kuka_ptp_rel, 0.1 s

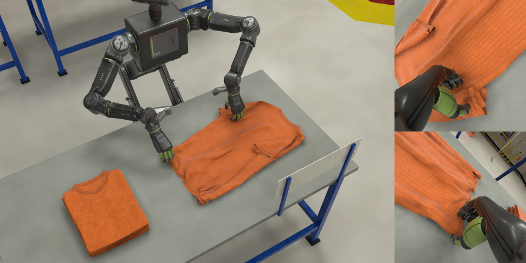R joints 53 49 -55 98 46 -66 35, 561 -248 24, 1 0 -100, 99 13 1, 43, tips 15 18 125, 21 76 125, 4 76 126, -12 76 122, -27 78 110. L joints 104 33 -121 93 -90 60 -121, 497 153 33, -42 0 -91, -91 1 42, 48, tips 15 -15 125, 21 -79 126, 4 -79 126, -13 -79 122, -28 -81 109. Torso joints 352. Base. Camera 1750 -748 1721, -56 32 -77, 50 86 -1

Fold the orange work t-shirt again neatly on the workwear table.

R: PTP_REL {A1 -0.11, A2 -0.06, A3 -0.03, A4 -0.09, A5 -0.11, A6 0.14, A7 0.00}
R: GRIP(42.9)
L: PTP_REL {A1 0.13, A2 0.27, A3 -0.09, A4 0.59, A5 -0.22, A6 -0.01, A7 0.35}
L: GRIP(48.8)
L: SET_index({index_x 0.1, index_y 0.9, index_z 0.0})
